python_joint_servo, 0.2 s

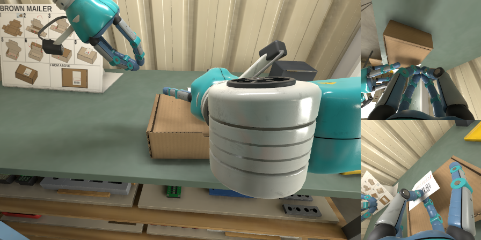R joints 54 22 -84 114 -17 -98 -86, 458 -36 143, 94 5 -33, -33 -2 -94, 0, tips 0 -2 120, 76 0 122, 0 6 121, -80 0 120. L joints 58 49 -53 103 80 -63 -52, 499 111 185, 23 -53 -82, 42 81 -41, 4, tips 0 9 124, 9 0 124, 0 -9 123, -9 0 123. Torso joints 536. Base. Head 3 37. Camera 163 4 294, 79 4 -61, 5 -100 0
right.servo_j([0.946, 0.390, -1.464, 1.990, -0.292, -1.709, -1.504])
right.gripper.move(0.000)
right.move_thumb(0.000, -0.002, 0.120)
right.move_index(0.076, 0.000, 0.122)
right.move_middle(0.000, 0.006, 0.121)
right.move_ring(-0.080, 0.000, 0.120)
left.servo_j([1.018, 0.860, -0.928, 1.803, 1.388, -1.095, -0.909])
left.gripper.move(0.004)
left.move_thumb(0.000, 0.009, 0.124)
left.move_index(0.009, 0.000, 0.124)
left.move_middle(0.000, -0.009, 0.123)
left.move_ring(-0.009, 0.000, 0.123)
torso.move(0.536)
base.move(0.000, 0.000, 0.000)
head.move(0.047, 0.651)

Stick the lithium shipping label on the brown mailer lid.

right.servo_j([0.929, 0.387, -1.451, 2.000, -0.243, -1.710, -1.516])
right.move_thumb(0.000, 0.018, 0.105)
right.move_middle(0.000, -0.024, 0.094)
right.move_ring(-0.085, 0.000, 0.117)
left.move_index(0.009, 0.000, 0.123)
left.move_middle(0.000, -0.008, 0.123)
